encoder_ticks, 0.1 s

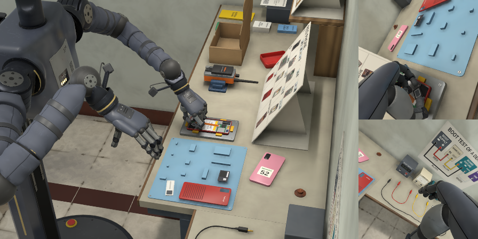R joints 74 73 -44 133 76 -95 54, 429 -281 366, 0 0 -100, 100 0 0, 96, tips 15 -12 123, 21 106 124, 4 106 125, -13 107 122, -28 104 102. L joints 7 57 -35 114 39 -46 5, 450 261 13, 8 9 -99, -81 59 -1, 13, tips 17 -27 106, 17 -67 108, 6 -44 75, -10 -40 66, -22 -39 60. Torso joints 746. Base. Camera 841 -1369 1339, -21 76 -61, 97 23 -4
2888,2873,1542,3567,2908,966,2666,96,15,-12,123,21,106,124,4,106,125,-13,107,122,-28,104,102,2130,2699,1651,3342,2494,1530,2110,13,17,-27,106,17,-67,108,6,-44,75,-10,-40,66,-22,-39,60,746,0,0,2048

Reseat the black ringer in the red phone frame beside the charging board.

2889,2872,1542,3566,2908,965,2666,96,15,-12,123,21,106,124,4,106,125,-13,107,122,-28,104,102,2131,2698,1651,3338,2495,1533,2107,7,17,-31,106,18,-62,108,6,-44,75,-10,-41,66,-21,-39,60,746,0,0,2048
